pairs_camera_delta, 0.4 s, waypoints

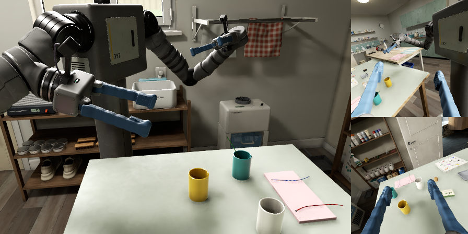R -59 -8 515, 95 29 14, -3 52 -85, 89. L 120 -275 1018, -66 36 -66, -68 10 73, 124. Camera 1279, -2 -92 -38

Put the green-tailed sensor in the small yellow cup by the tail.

R: position x=+72 y=+7 z=+82 rotation rx=+16.1 ry=+6.0 rz=+16.4 grip=-14 | L: position x=+0 y=+0 z=+0
